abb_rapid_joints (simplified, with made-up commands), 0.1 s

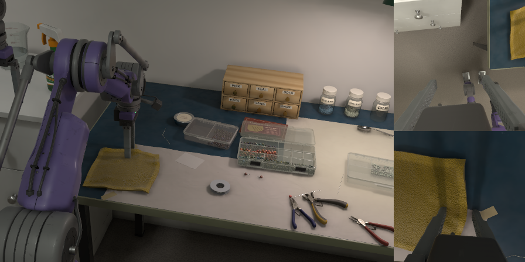R joints -4 50 116 -1 86 -91, 584 -130 14, -7 -1 -100, 99 9 -7, 45. L joints -3 6 103 0 82 3, 427 151 230, 0 0 -100, 0 -100 0, 80. Torso joints 287. Camera -555 -506 838, 84 13 -53, 18 -98 5
T_ROB_R: MoveAbsJ [-4.4,50.3,116.1,-1.0,86.2,-90.8], v10, fine, tool0;
T_ROB_R: g_MoveTo 44.8;
T_ROB_L: MoveAbsJ [-3.3,6.2,102.8,-0.4,82.2,3.3], v10, fine, tool0;
T_ROB_L: g_MoveTo 80.0;
Set_torso [286.9];

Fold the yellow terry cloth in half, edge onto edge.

T_ROB_R: MoveAbsJ [-4.3,49.6,116.8,-1.0,86.2,-90.8], v30, fine, tool0;
T_ROB_R: g_MoveTo 25.8;
